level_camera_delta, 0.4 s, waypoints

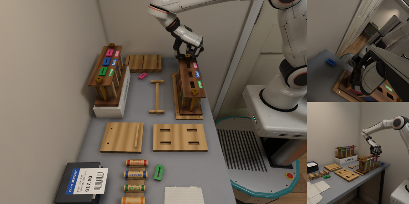R 159 487 745, 4 100 2, 100 -4 2, 10, tips 25 45 154, 25 87 156, 9 64 89, -15 61 79, -31 60 72. Base. Camera 620, -2 73 68, 100 3 0

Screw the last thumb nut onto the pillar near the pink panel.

R497501499498585501490t501511496i501491496m500500500r500500500l501500500 B500500500
